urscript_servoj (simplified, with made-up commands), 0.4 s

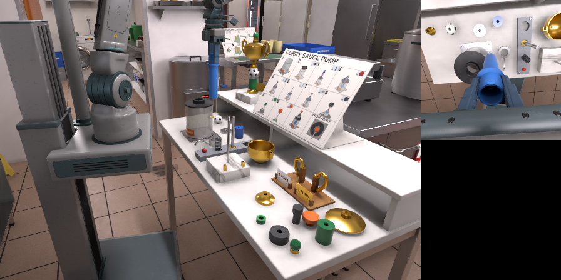R joints -59 12 -33 102 7 68 11, 441 223 350, 0 0 -100, 23 -97 0, 35. Torso joints 494. Base. Camera 211 -935 527, 17 90 -41, 98 -18 0
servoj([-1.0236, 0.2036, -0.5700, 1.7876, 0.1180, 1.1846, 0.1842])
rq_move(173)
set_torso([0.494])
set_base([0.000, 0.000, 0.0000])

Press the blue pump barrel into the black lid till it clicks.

servoj([-1.1387, 0.1715, -0.4999, 1.8215, 0.0931, 1.1726, 0.3745])
rq_move(196)
set_base([0.000, 0.000, 0.0003])
